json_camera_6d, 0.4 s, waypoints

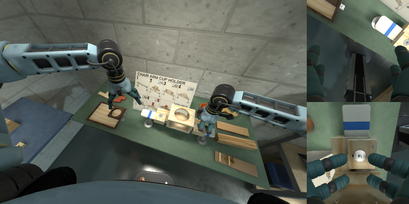R 257 117 542, 3 63 78, -32 74 -59, 26, tips 19 -21 109, 19 21 109, -19 21 109, -19 -21 109. L -131 -2 475, -1 62 78, 98 -16 14, 112, tips 19 66 131, 19 -66 131, -19 -66 131, -19 66 131. Base. Camera 697, 0 -62 -79
{"right": {"position": [0.257, 0.117, 0.542], "rotation": [0.948, 0.228, -0.222, -0.316, 0.744, -0.588], "gripper": 0.026, "thumb": [0.019, -0.021, 0.109], "index": [0.019, 0.021, 0.109], "middle": [-0.019, 0.021, 0.109], "ring": [-0.019, -0.021, 0.109]}, "left": {"position": [-0.131, -0.002, 0.475], "rotation": [-0.210, -0.766, 0.608, 0.978, -0.158, 0.138], "gripper": 0.112, "thumb": [0.019, 0.066, 0.131], "index": [0.019, -0.066, 0.131], "middle": [-0.019, -0.066, 0.131], "ring": [-0.019, 0.066, 0.131]}, "base": [0.000, 0.000, 0.000]}

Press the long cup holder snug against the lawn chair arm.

{"right": {"position": [0.237, 0.105, 0.541], "rotation": [0.949, 0.249, -0.193, -0.315, 0.744, -0.589], "gripper": 0.026, "thumb": [0.019, -0.021, 0.109], "index": [0.019, 0.021, 0.109], "middle": [-0.019, 0.021, 0.109], "ring": [-0.019, -0.021, 0.109]}, "left": {"position": [-0.058, 0.018, 0.521], "rotation": [-0.666, -0.587, 0.461, 0.746, -0.523, 0.412], "gripper": 0.112, "thumb": [0.019, 0.066, 0.131], "index": [0.019, -0.066, 0.131], "middle": [-0.019, -0.066, 0.131], "ring": [-0.019, 0.066, 0.131]}, "base": [0.000, 0.000, 0.000]}
